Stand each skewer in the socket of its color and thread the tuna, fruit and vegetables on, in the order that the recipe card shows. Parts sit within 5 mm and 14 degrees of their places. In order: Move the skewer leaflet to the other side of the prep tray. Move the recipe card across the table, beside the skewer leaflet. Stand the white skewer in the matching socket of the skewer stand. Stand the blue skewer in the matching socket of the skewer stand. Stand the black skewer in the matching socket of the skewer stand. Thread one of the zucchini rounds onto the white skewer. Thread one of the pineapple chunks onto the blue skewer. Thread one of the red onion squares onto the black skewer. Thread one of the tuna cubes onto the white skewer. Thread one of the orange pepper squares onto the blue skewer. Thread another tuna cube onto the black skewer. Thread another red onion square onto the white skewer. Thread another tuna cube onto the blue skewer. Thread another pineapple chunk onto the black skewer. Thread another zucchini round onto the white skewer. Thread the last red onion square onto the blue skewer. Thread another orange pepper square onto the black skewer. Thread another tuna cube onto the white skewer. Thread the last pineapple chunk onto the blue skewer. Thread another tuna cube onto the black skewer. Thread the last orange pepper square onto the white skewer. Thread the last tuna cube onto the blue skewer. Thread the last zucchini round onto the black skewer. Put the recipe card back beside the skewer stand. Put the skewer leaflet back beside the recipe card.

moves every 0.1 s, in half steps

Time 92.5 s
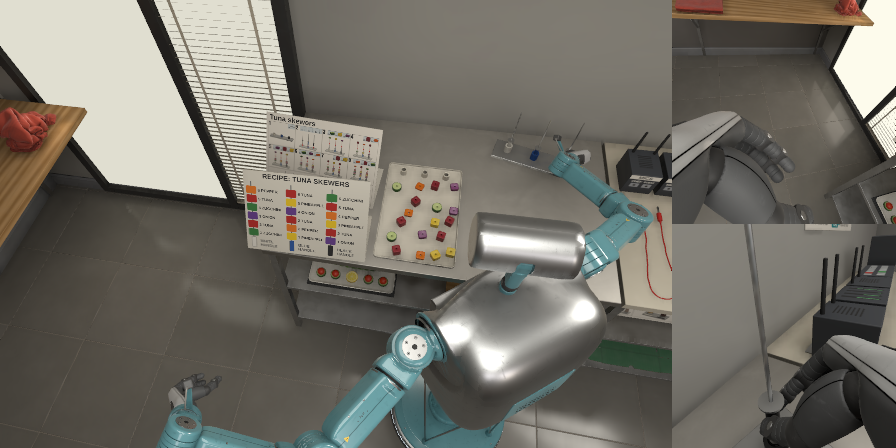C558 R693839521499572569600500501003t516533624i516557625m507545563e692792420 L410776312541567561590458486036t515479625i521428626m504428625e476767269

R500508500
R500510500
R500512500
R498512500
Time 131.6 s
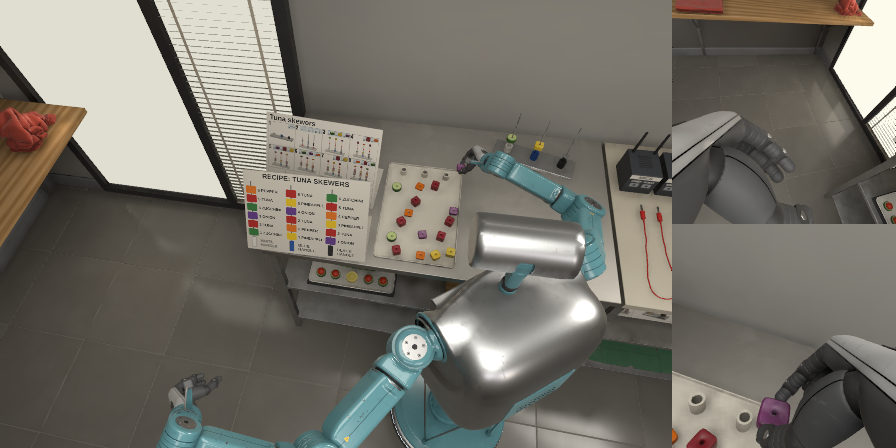C558 R594824503457589514531500595015t515526624i516567626m507544566e668801435 L410776312541567561590458486036t515479625i521428626m504428625e476767269

R506394499500512500500t500508498i500492498e483466531
R518404501500510500500t500507498i501493498
R537422504500510498500t500505499i501496499
R556442506500510500500m500500501
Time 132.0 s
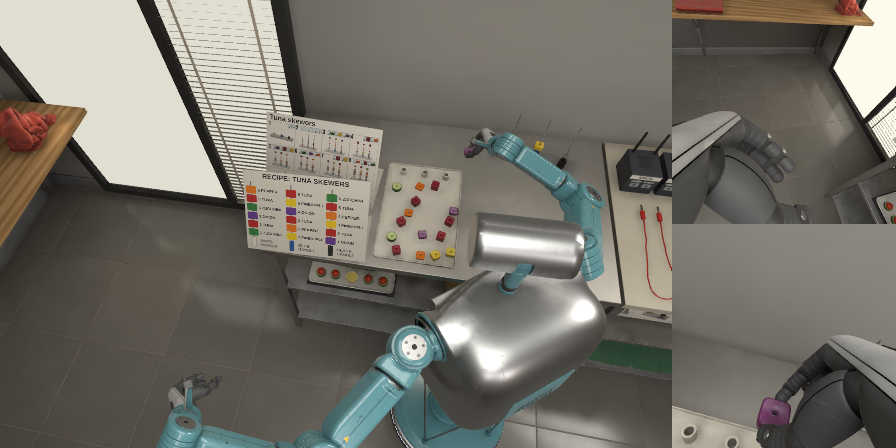C558 R598804503458589518538500592015t515526624i515567625m507545564e667794439 L410776312541567561590458486036t515479625i521428626m504428625e476767269

R577462509500512500500t500504499m500500502
R593478510500512500500
R606490512500510500500
R612498513500510500500e581462453
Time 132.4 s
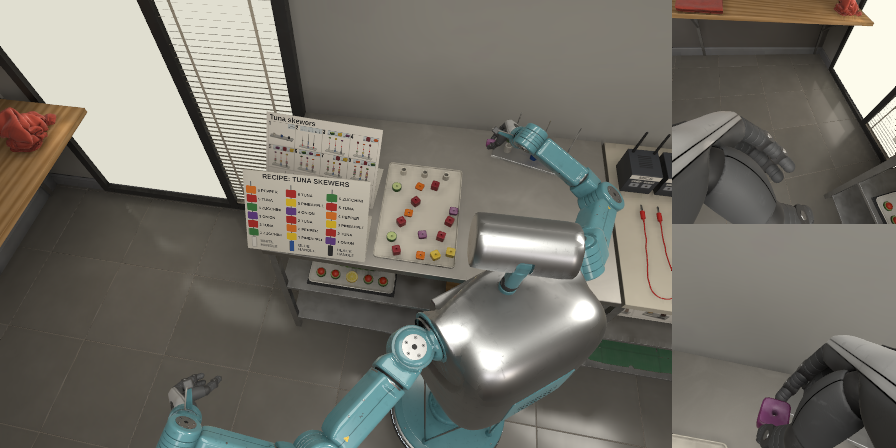C558 R617798505459589521546500589015t515526624i515567625m507544566e679789434 L410776312541567561590458486036t515479625i521428626m504428625e476767269

R614500512500512498500e580452449
R614500512500512498500e574444446
R616502512500512500500m500500501
R606500512500510500500t500505499
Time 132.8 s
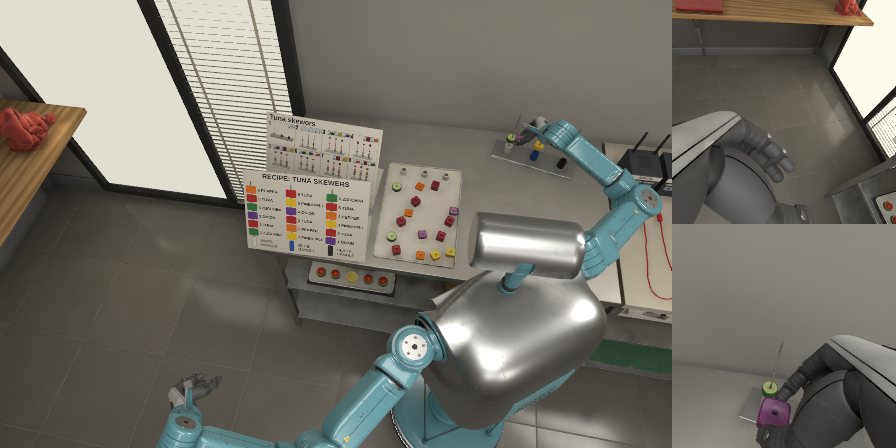C558 R641799508462589524553500585015t515526624i515567625m507544566e695777423 L410776312541567562590458486036t515479625i521428626m504428625e476767269

R585498509500508500500t500507499i500494499
R568498508500506500500i501493499m500500499e522352466
R568496508500506500500i501494499m500500498e507382470
R593498510500510500500t500507499i501492498e504420467
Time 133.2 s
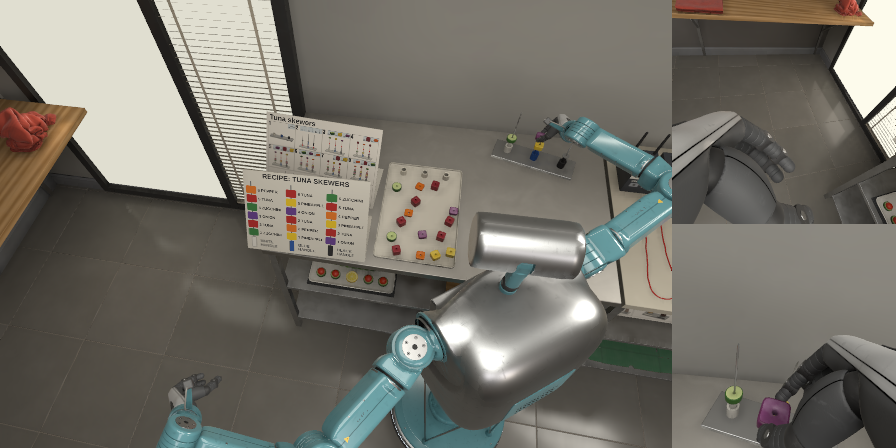C558 R655799509463589526556500583015t515526624i515567626m507544566e701751415 L410776312541567562590458486036t515479625i521428626m504428625e476766269

R610500511500512500500t500505499i500495499
R616498512500512500500
R614500510500510498500t501506499i501495499m500500501
R610500511500510498500t500507498i501493498m499500500
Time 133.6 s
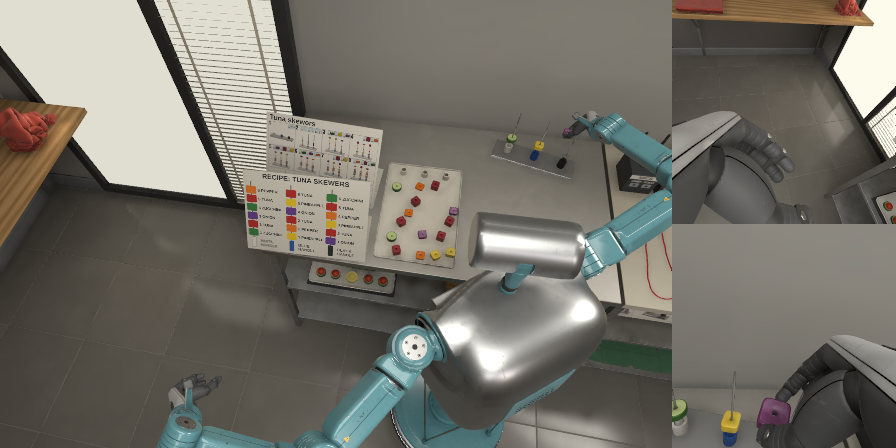C558 R678798512464589528563500578015t515526624i515567625m507544565e701742410 L410776312541567562590458486036t515479625i521428626m504428625e476767269

R597500511500510500500t500508498i501492498m500500499
R572500507500508500500
R543502504t501505499i501496499
R519500503500502498500t501504499m500500501
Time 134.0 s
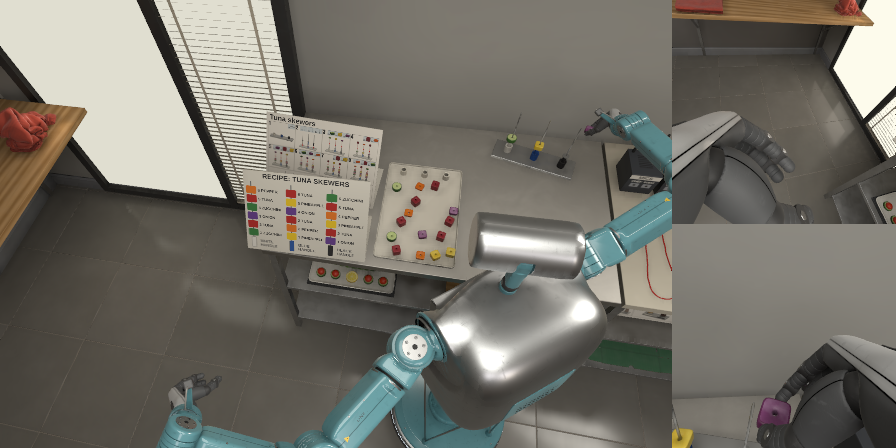C558 R697798514466589530567500574015t515526624i515567625m507544564e702743409 L410776312541567561590458486036t515479625i521428626m504428625e476767269

Rm500500502
R500500500t500504499
hold
hold
